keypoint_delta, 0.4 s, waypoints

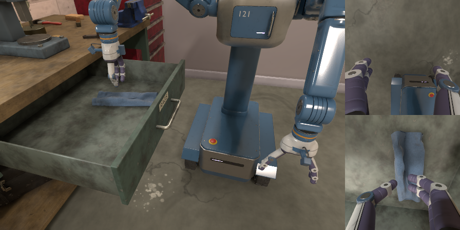R -217 352 710, 0 100 0, 7 0 100, 22, tips 0 -20 145, 12 19 146, -12 19 146. L 352 546 427, -2 100 -5, -96 -1 30, 126, tips 0 75 145, 12 -74 147, -12 -74 147. Camera 1085, -2 59 81, 100 3 0

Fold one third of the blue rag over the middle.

R452545540501499507501501483t500505499i500494500m500496500 L500500500500500500500499500
